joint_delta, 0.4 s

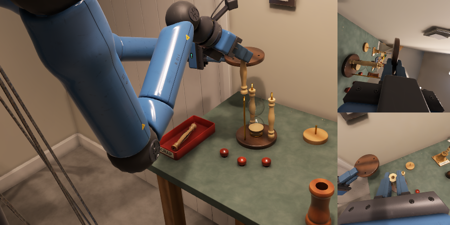R joints -29 11 113 -26 -80 -152, 592 -42 283, 76 -7 -65, -9 -100 0, 18. L joints 12 35 33 96 -76 -23, 689 124 201, 45 -89 0, 0 0 100, 13. Torso joints 787. Base. Camera -96 -718 718, 46 72 -52, 79 -60 -12

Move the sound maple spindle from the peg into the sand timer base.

R501485484500533511482 L500500499501499499487 B500500500
